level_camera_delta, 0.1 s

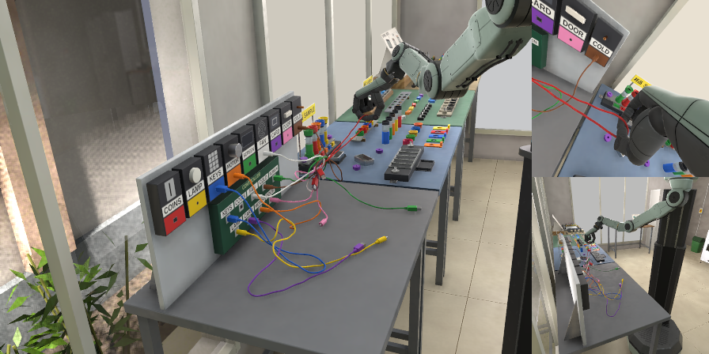R 321 487 1708, -1 100 1, -80 -1 60, 0, tips 20 50 129, 26 61 130, 8 54 76, -13 52 68. Base. Camera 1550, -3 36 93, 100 8 0

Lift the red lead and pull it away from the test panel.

R483494479503498504500t506524484i505478483m500500500r500500500 B500500500
